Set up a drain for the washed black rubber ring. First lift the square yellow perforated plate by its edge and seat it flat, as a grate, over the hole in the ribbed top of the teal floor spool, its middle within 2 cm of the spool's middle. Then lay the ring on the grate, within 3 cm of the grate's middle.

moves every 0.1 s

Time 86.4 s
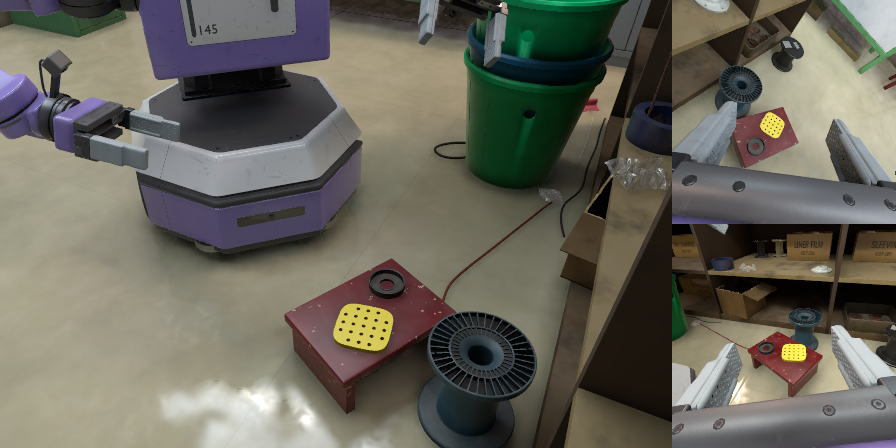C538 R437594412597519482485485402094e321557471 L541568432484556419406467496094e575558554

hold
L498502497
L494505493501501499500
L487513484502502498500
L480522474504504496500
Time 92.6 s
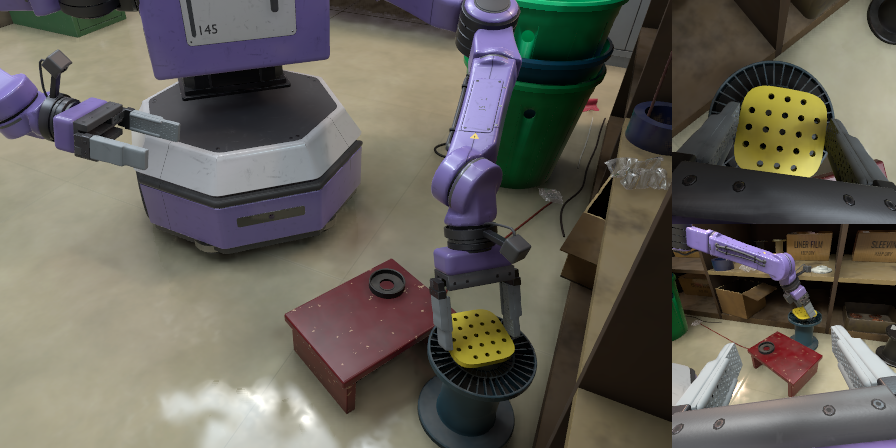C538 R437594412597519482485485402094e321557471 L548646366512586450403499476089e560572472

L507513496
L503509499
L501507500
hold
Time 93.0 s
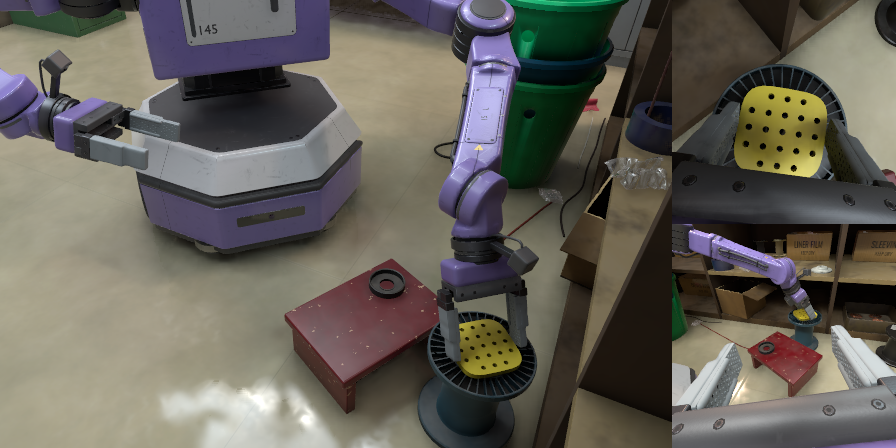C538 R437594412597519482485485402094e321557471 L550649365512586450403499476089e558574471

hold
hold
hold
L499500500500500500510
hold
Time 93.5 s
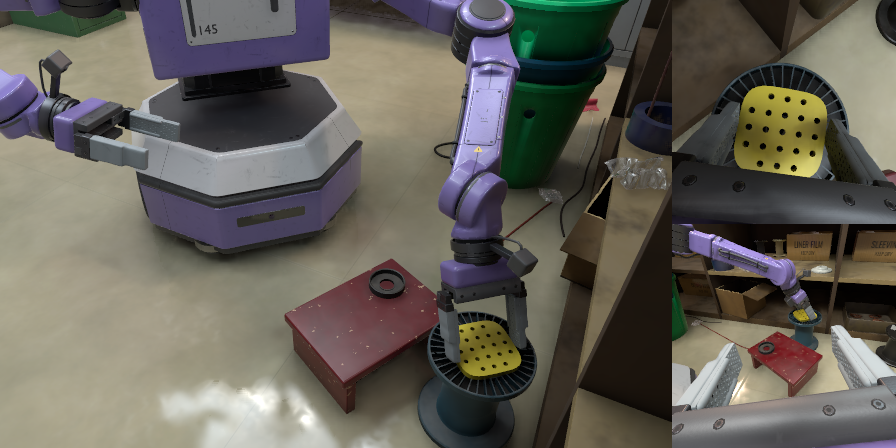C538 R437594412597519482485485402094e321557471 L550650366512586450403499476090e558574471

hold
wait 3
L500494501
L499487504
L493478514e515490511
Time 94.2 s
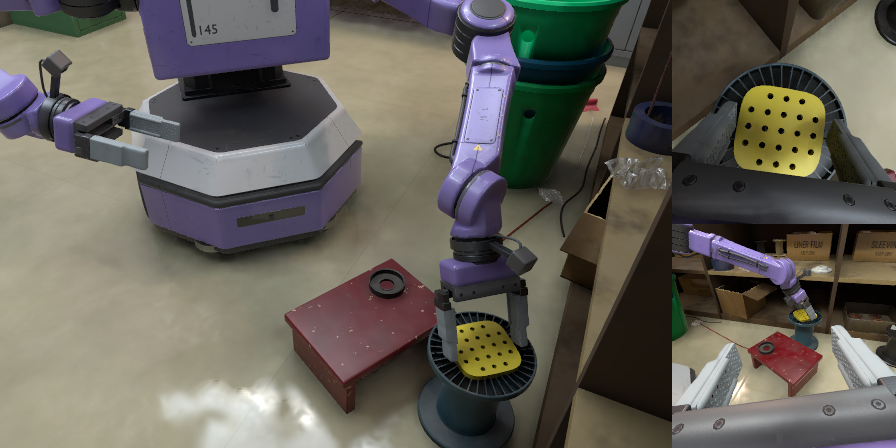C538 R437594412597519482485485402094e321557471 L550648366512586450403499476094e559573471

L486473525e522487519
L478475538501501500500e526488526
L471482548501502500500
L466491555501503500500
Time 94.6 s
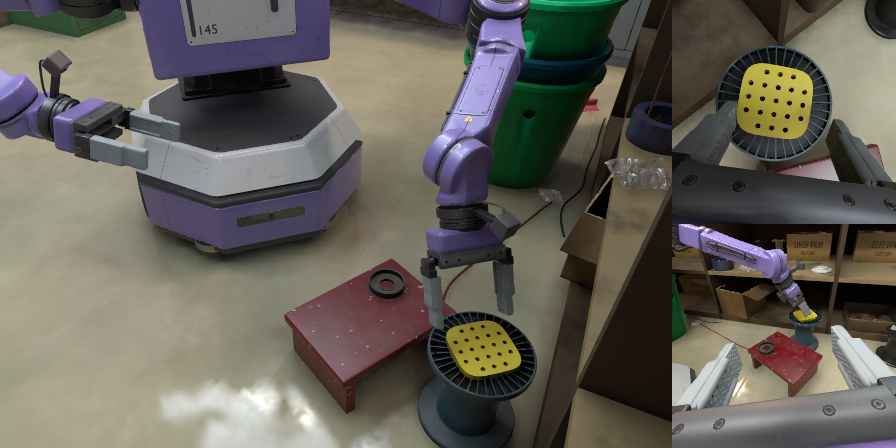C538 R437594412597519482485485402094e321557471 L544641375512586450403500476094e566569478

L464499558501503500500e521495529
L463506559501503500500e517500527
L464511558501503500500e513503523
L465517557501503500500e510508521
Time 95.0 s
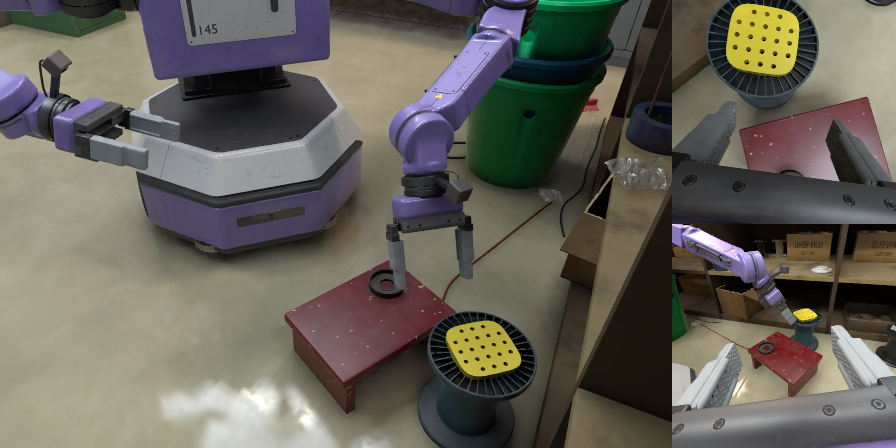C538 R437594412597519482485485402094e321557471 L533641393511586450402500480094e572568487

L466524555501503500500
L470531549501503500500
L475536541
L483533528501502500500
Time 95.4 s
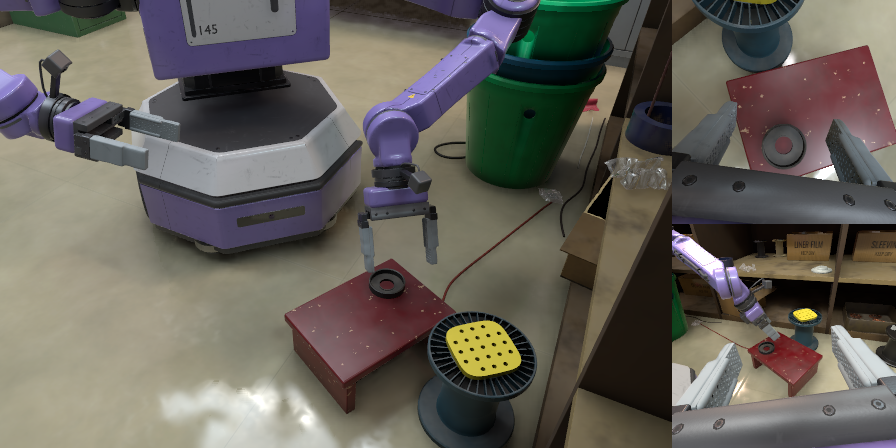C538 R437594412597519482485485402094e321557471 L523650409509586450402501483094e574572491

L490528517
L495517507
hold
hold
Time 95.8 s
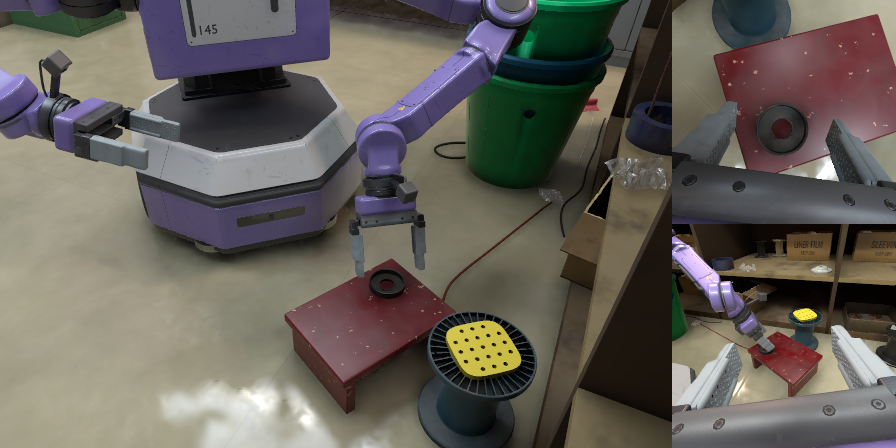C538 R437594412597519482485485402094e321557471 L521657413509586450401501484094e573575491

hold
hold
L500504499
L500509498500500501500e498507500
L500515497
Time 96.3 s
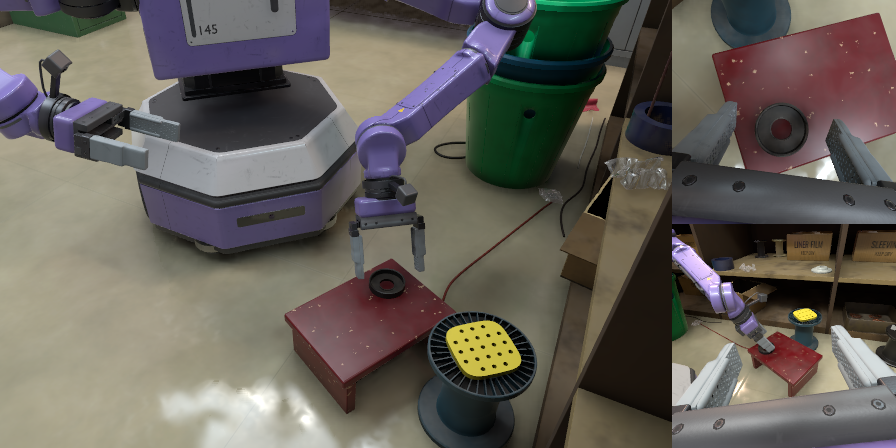C538 R437594412597519482485485402094e321557471 L521658413509586451401501484094e573575491

L500518497
L500518498
L500516499
L500511499
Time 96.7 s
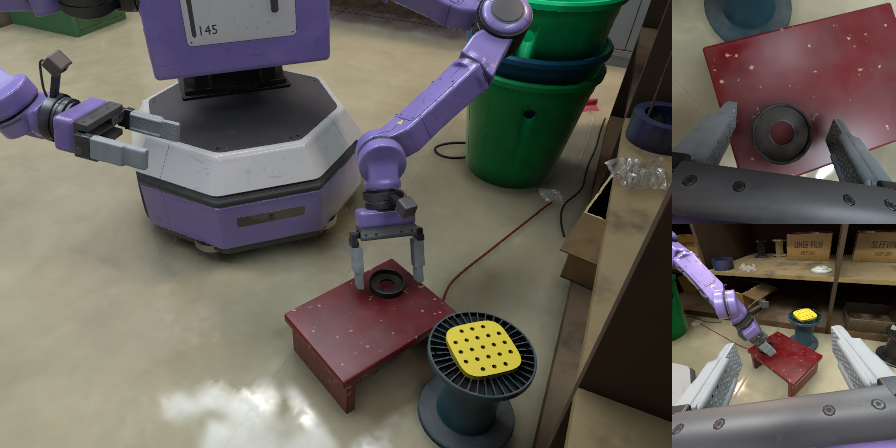C538 R437594412597519482485485402094e321557471 L521663412508587451401500484094e572578490

hold
hold
hold
hold
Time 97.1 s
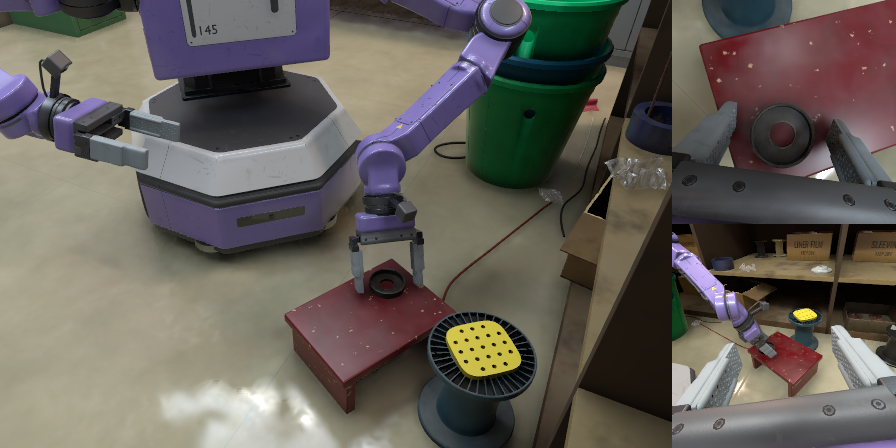C538 R437594412597519482485485402094e321557471 L521665412508587451401500484094e571579490

L500500500500500500460
L500500500500500500460
L500500500500500500467
hold
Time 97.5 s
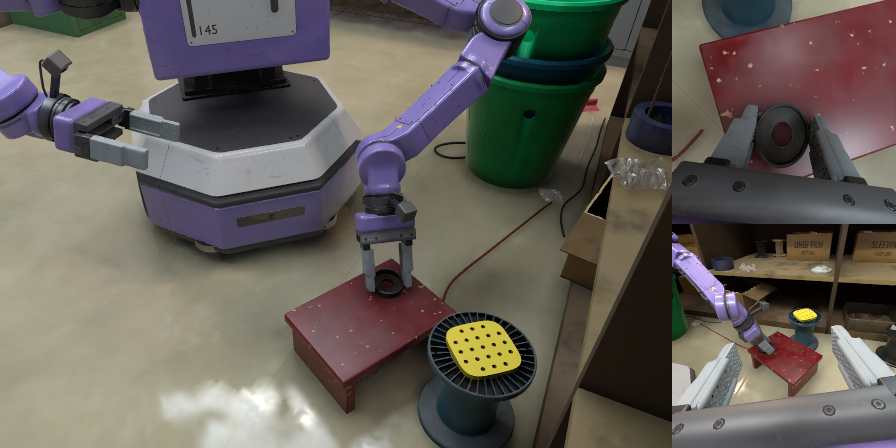C538 R437594412597519482485485402094e321557471 L521665412508587451401500484054e571579490

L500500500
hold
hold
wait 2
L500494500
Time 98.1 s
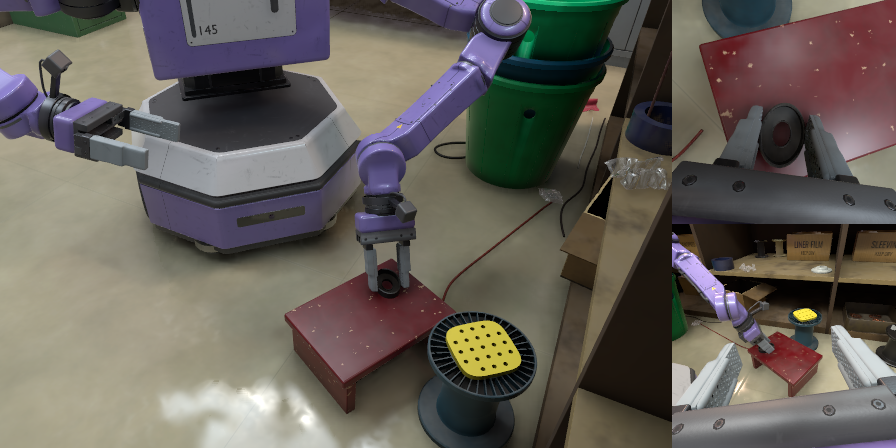C538 R437594412597519482485485402094e321557471 L521665412508587451401500484045e571579490

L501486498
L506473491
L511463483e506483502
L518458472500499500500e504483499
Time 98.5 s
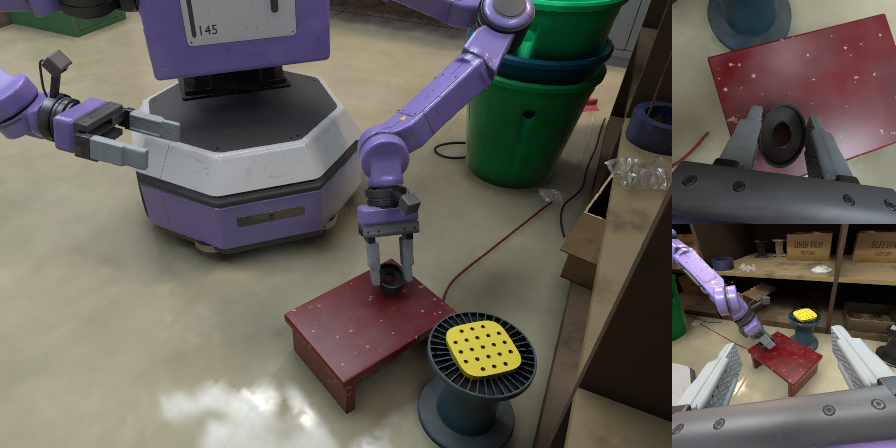C538 R437594412597519482485485402094e321557471 L522658410508587450401500484046e572575490

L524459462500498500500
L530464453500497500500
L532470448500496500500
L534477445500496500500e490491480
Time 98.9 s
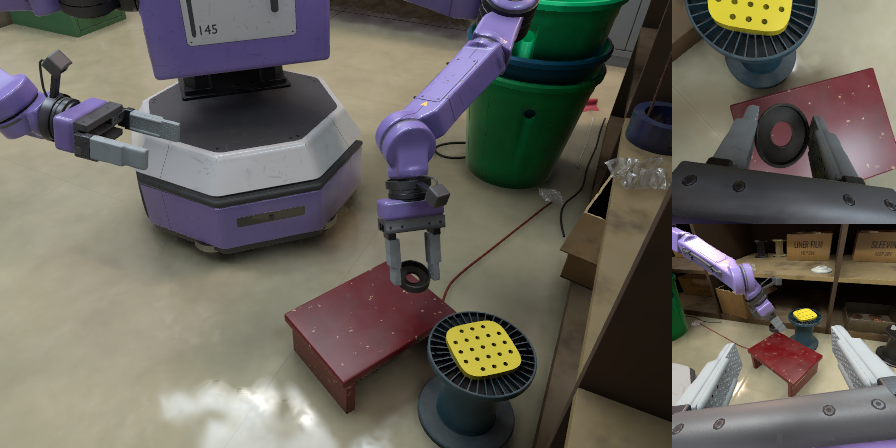C538 R437594412597519482485485402094e321557471 L530647397509587451402500481053e572570487

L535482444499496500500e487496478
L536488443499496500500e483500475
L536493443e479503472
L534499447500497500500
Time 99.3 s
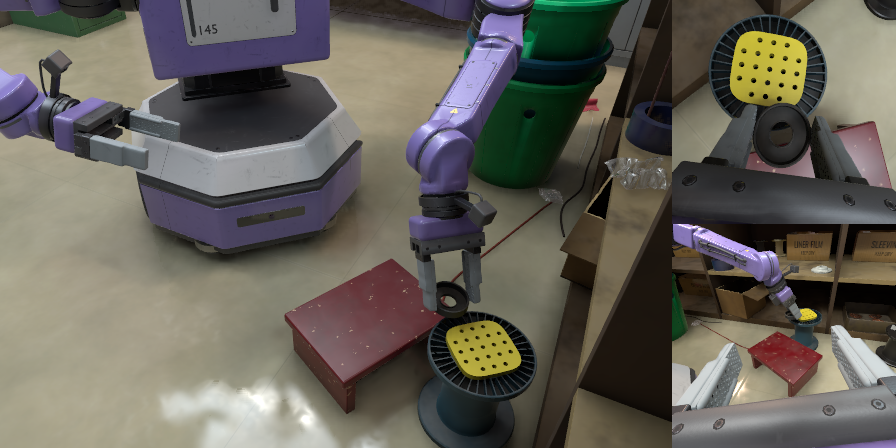C538 R437594412597519482485485402094e321557471 L541642379511587451403500477054e567569479

L530504454
L523509466
L515510478499499500500
hold
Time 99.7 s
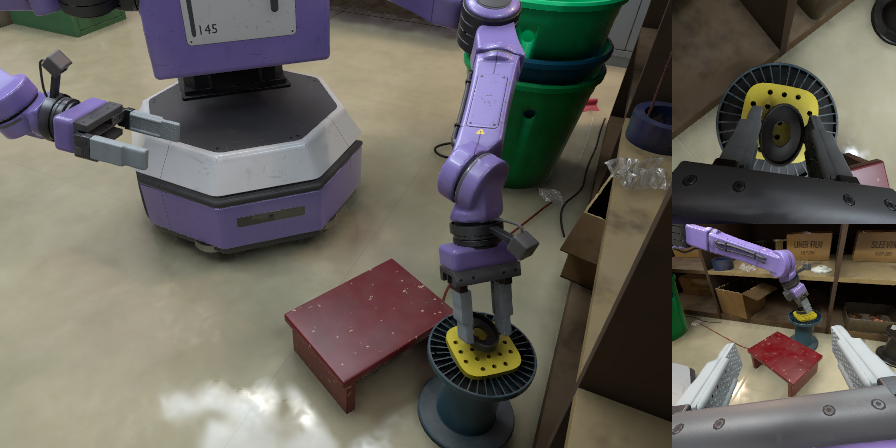C538 R437594412597519482485485402094e321557471 L549644367512587452403499475045e560571471

hold
hold
hold
L500503499
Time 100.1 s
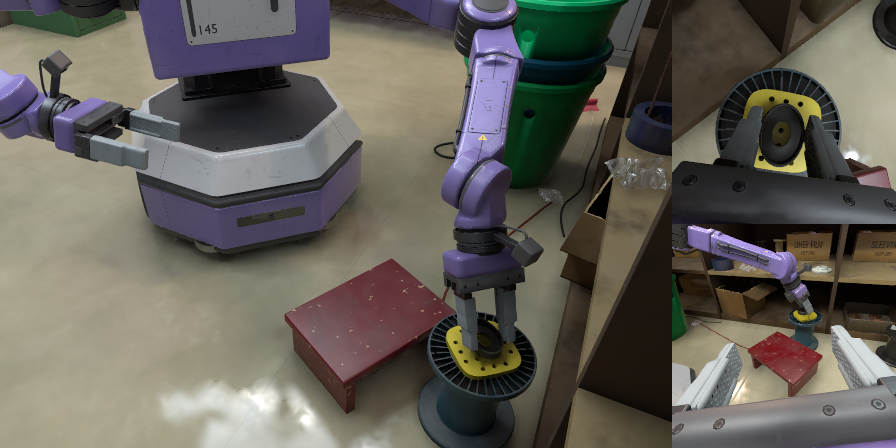C538 R437594412597519482485485402094e321557471 L550645366512586451403499475045e559571471

L500507499
L501509498
L501509498
hold
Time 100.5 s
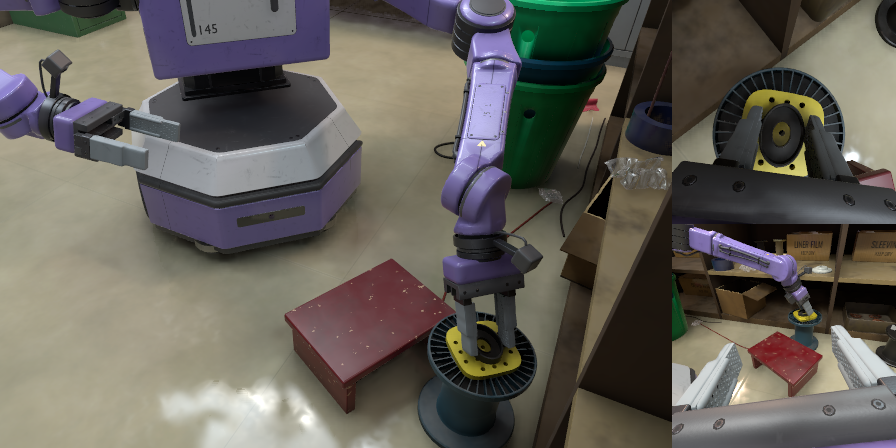C538 R437594412597519482485485402094e321557471 L550647365512586451403499475045e558572470

hold
L500503500
hold
hold
L500500500
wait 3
L500501500500500500540
L500501500500500500540
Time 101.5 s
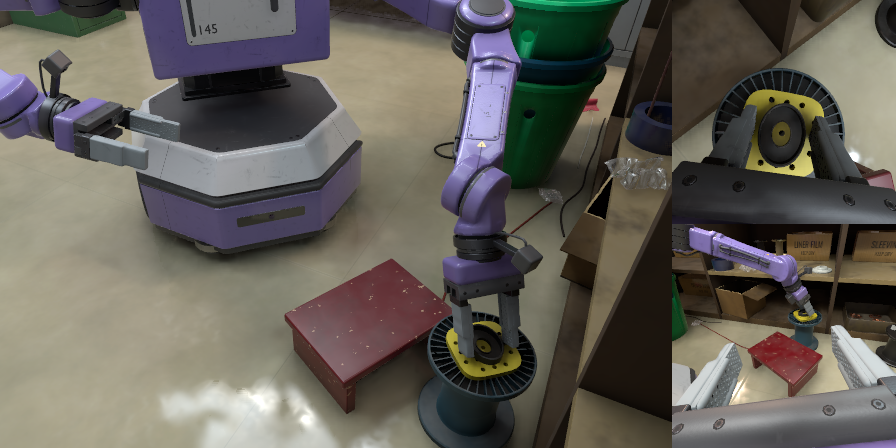C538 R437594412597519482485485402094e321557471 L550647365512586451403499475072e558572470

L500500500500500500538
hold
hold
hold
L500498501
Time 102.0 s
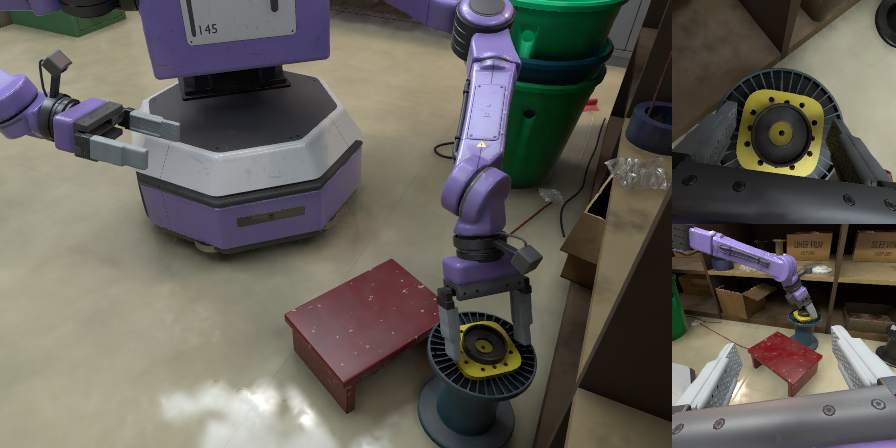C538 R437594412597519482485485402094e321557471 L550647365512586451403499475094e558572470

L500493503
L498485507
L497473513
L494463521e523481520
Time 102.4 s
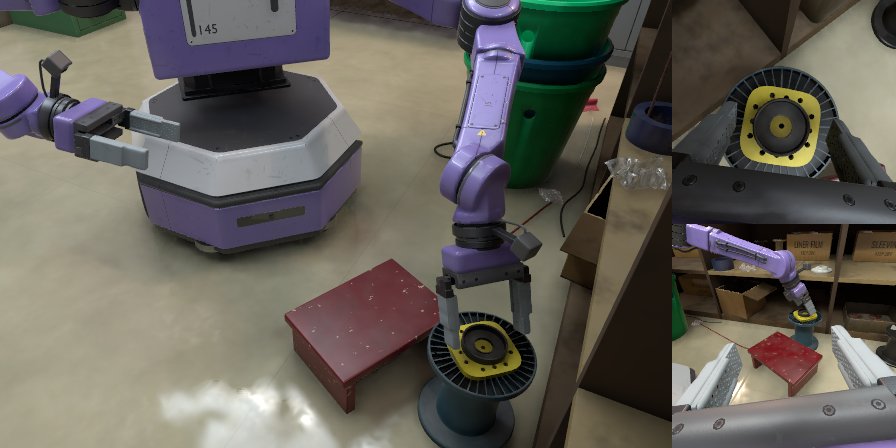C538 R437594412597519482485485402094e321557471 L550642367512586451403500475094e560570472

L493457530e527479526
L490456537
L489459540
L490465538
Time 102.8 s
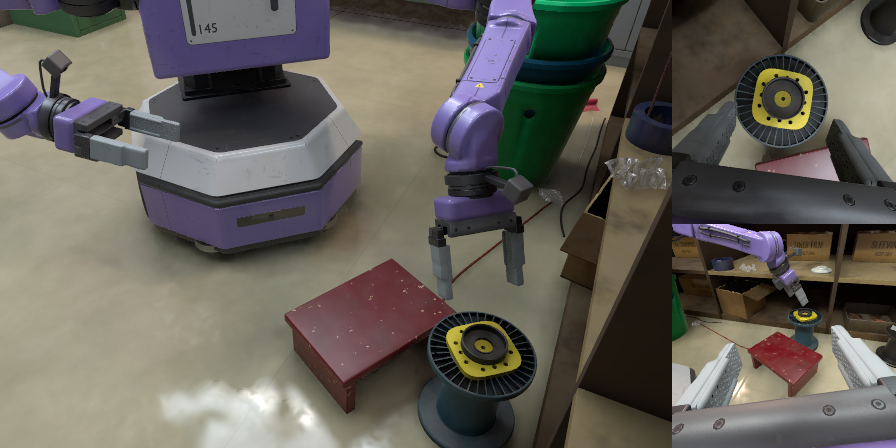C538 R437594412597519482485485402094e321556471 L547629378512586451403500475094e569563480

L492475532
L494483522
L496491513
hold
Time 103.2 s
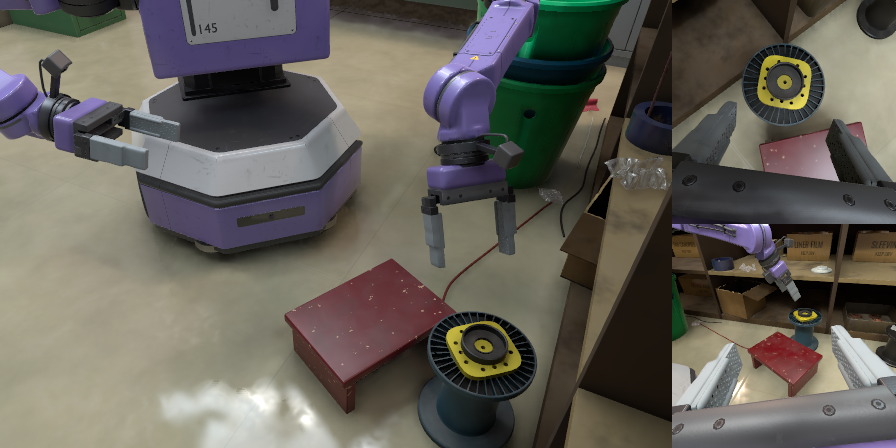C538 R437594412597519482485485402094e321556470 L545623385512586451403499475094e573559487

hold
hold
hold
hold
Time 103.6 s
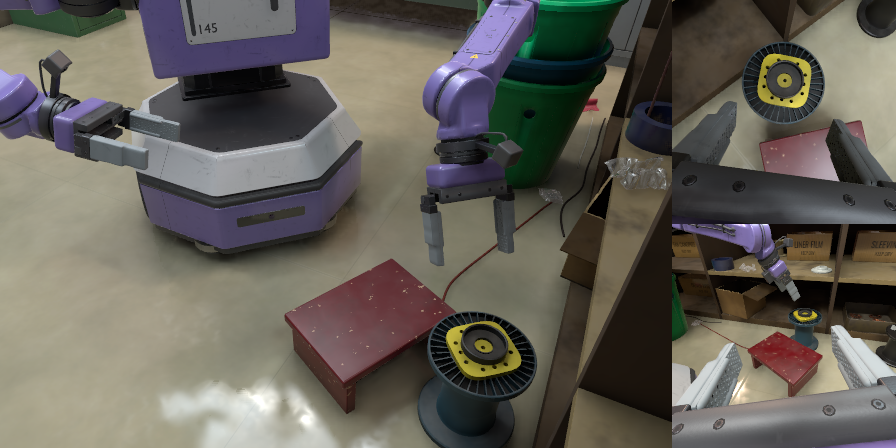C538 R437594412597519482485485402094e321556471 L545623385512586451403499475094e573559487

hold
hold
hold
hold
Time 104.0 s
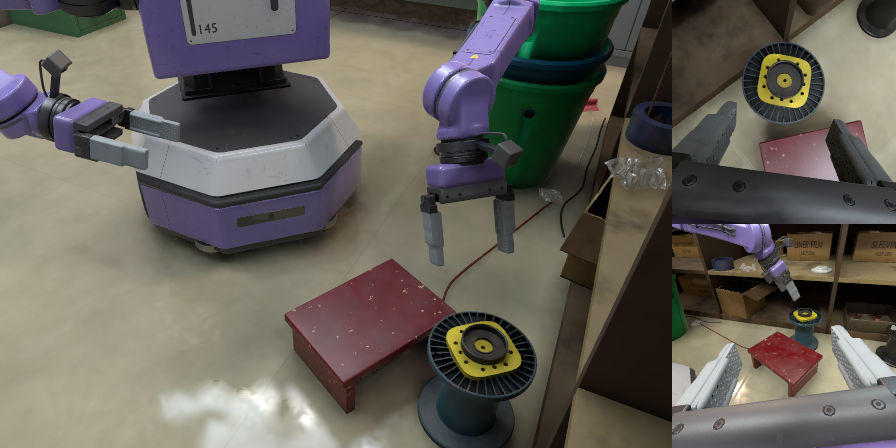C538 R437594412597519482485485402094e321556471 L545623385512586451403499475094e573559487

done
